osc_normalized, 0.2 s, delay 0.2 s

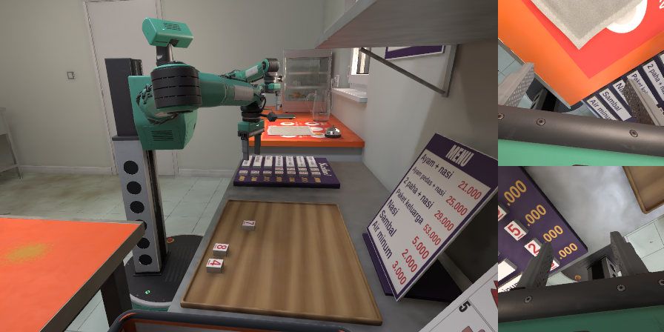R 405 -284 148, 0 1 -100, -54 -84 -1, 70. L 520 241 254, 0 -1 -100, 56 -83 0, 110. Base. Camera 376 -1247 424, 2 95 -32, 100 -2 -2

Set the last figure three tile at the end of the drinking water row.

[0.007, -0.036, 0.000, 0.007, 0.006, -0.026, -0.27, 0.000, 0.000, 0.000, 0.000, 0.000, 0.000, -1.00, 0.000, 0.000, 0.000]
